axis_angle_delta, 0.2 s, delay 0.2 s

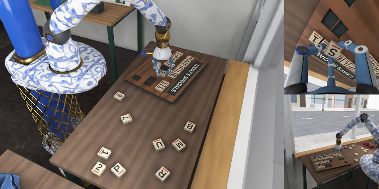R 468 229 73, 7 -8 -99, -3 100 -8, 41, tips 0 -25 145, 28 14 146, -26 13 146. Base. Camera 768 -626 777, -31 65 -69, 90 44 0

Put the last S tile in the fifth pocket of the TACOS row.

position: -2.3 9.4 -0.6; rotation: -0.03 -0.07 -1.00 10.4; gripper: 2.6; thumb: 0.0 -0.1 0.0; index: -0.7 -0.1 -0.2; middle: 0.6 -0.1 -0.2
base: 0.0 0.0 0.0
